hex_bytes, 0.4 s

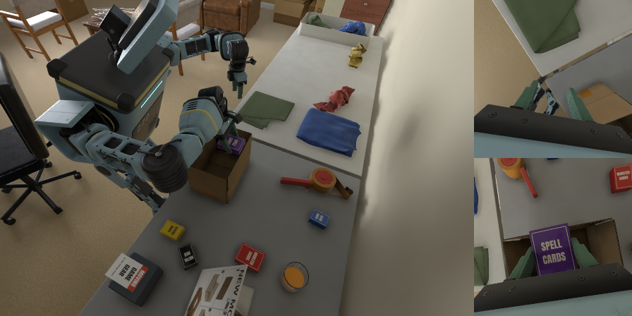R 3 670 615, 35 93 -13, -37 1 -93, 67. L 21 673 954, 1 100 0, 38 -1 -93, 57. Base. Camera 905, 2 78 63, 100 -3 0

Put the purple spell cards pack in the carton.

6908259DF7EB7FF8367AB8008008008008008007BC800800800
